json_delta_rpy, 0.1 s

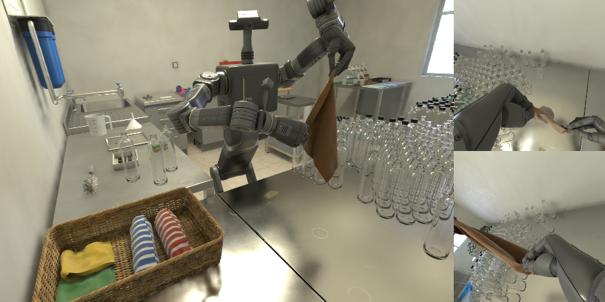R 545 -118 371, -48 82 -30, 88 43 -22, 0, tips 15 43 125, 22 52 126, 2 48 126, -12 47 121, -28 49 110. L 529 4 532, 6 -39 -92, -61 -74 28, 0, tips 13 -46 123, 21 -52 126, 2 -48 125, -13 -47 121, -28 -49 110. Base. Camera 1111 -640 604, -84 38 -38, 43 90 -4

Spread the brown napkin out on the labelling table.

{"right": {"position": {"x": 0.9, "y": -6.1, "z": -0.2}, "rotation": {"roll": -1.5, "pitch": -1.2, "yaw": -1.0}}, "left": {"position": {"x": 2.1, "y": 1.2, "z": -6.0}, "rotation": {"roll": 0.9, "pitch": -0.3, "yaw": -2.6}}}
